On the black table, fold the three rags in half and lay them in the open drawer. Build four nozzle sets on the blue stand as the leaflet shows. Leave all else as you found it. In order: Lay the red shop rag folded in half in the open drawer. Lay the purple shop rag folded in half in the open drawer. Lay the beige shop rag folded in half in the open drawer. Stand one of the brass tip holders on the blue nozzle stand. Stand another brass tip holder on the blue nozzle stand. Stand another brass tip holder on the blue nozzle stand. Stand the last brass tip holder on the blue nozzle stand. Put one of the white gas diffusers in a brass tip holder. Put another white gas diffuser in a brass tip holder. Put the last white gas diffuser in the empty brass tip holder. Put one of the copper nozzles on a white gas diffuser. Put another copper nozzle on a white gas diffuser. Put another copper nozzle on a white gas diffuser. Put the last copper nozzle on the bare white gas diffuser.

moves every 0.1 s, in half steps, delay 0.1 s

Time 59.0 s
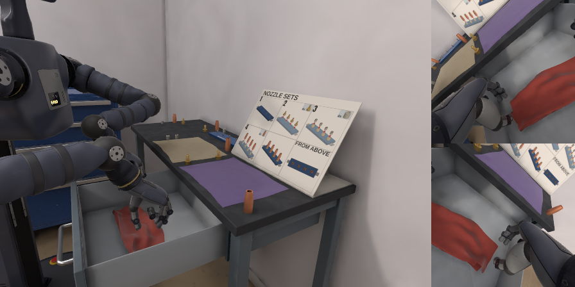C517 R462595386489599494586513550035t515521624i524572625m507572626r490540566l479539559e398545314 L432595437489599494414488450035t515478624i524428625m507428625r490459566l479461560e434536506

R531480517 L530480521
R517490510 L516490512
hold
hold
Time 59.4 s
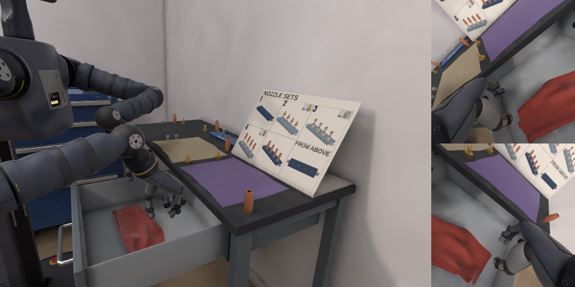C517 R468592389488599493585514550035t515521624i524572625m507572626r490540566l479539559e403548318 L438591441489599493414487450035t515478624i524428625m507428625r490459566l479461560e434532510

hold
R495514495501500498500t500503500i500497500m500498499
R489532488503500495500i500499500
R483552482504500493500i500498500m500498500
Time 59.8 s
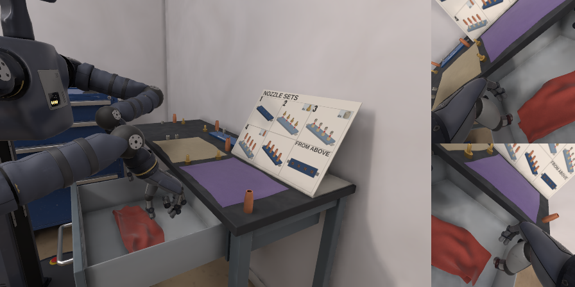C517 R467594388489599494586513550033t515523624i524571625m506571625r490540566l479539559e400547316 L438591441489599493414487450035t515478624i524428625m507428625r490459566l479461560e434532510

R480564480505500488500t500503500m500498500
R481566484507500488500t500508498i500496499m500496499r500500498l500500498
R485562489508500490500t500501500i500499500m500499500r501500500l500500501
R492558494506500492500t500498501m500501501l500500501
